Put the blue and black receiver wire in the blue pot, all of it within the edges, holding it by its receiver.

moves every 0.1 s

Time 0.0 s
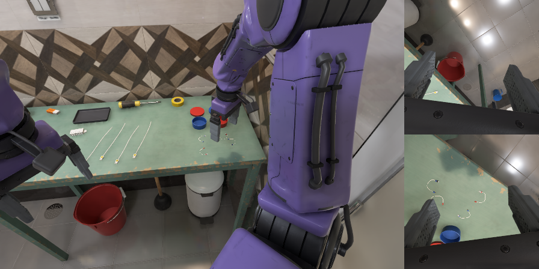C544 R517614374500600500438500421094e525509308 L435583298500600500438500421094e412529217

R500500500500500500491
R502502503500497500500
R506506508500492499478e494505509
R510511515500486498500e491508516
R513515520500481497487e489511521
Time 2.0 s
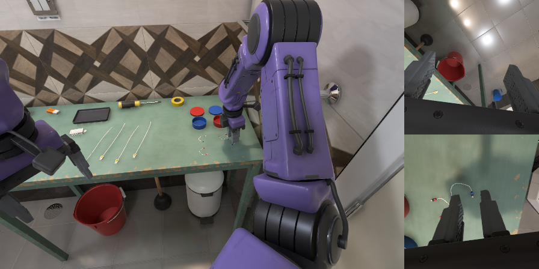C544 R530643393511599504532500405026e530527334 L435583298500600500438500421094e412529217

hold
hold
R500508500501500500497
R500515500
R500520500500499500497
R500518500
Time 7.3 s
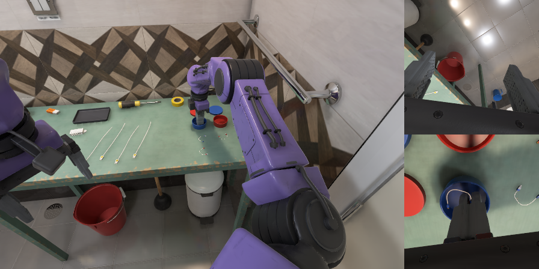C544 R497647422500600500533500406003e519556349 L435583298500600500438500421094e412529217

R499509501
R500505500
hold
R500500500
R500500500
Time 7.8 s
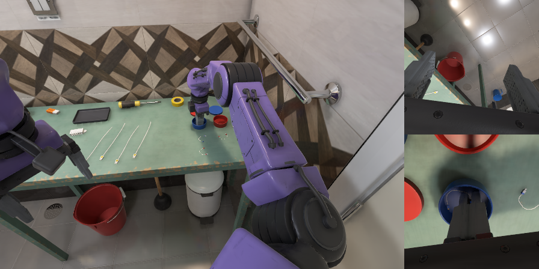C544 R497650422500600500533500406003e518558350 L435583298500600500438500421094e412529217

hold
R500500500500500500510
R500500500500500500505
R500500499
R501500497
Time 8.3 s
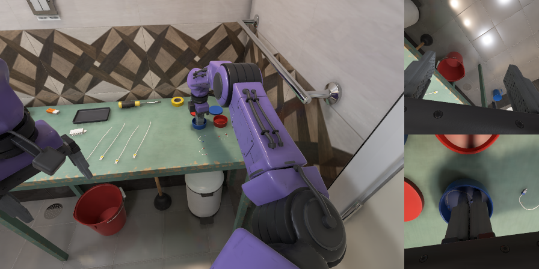C544 R496650422500600500533500406006e518558350 L435583298500600500438500421094e412529217

R502499494
R502495495
R501490497
R500478500
R499465501
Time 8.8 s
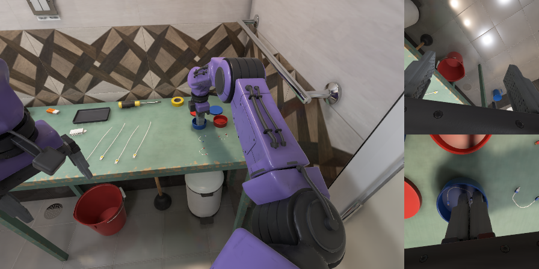C544 R497648421500600500533500406006e519554349 L435583298500600500438500421094e412529217

R499453500e502475491
R501447496500500500540e503469488
R503449488499500500540
R505456481499500500540
R506469479499500500540
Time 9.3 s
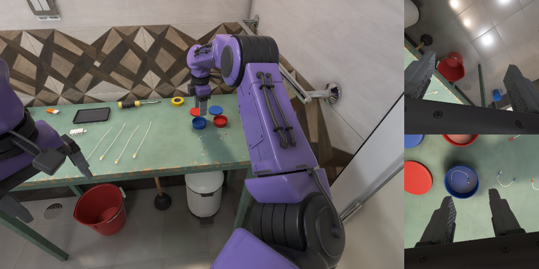C544 R498627418499600500533501406048e522541344 L435583298500600500438500421094e412529217

R505479481500500500540
R503489488500500500515
hold
R501500498499500499500
R500501499
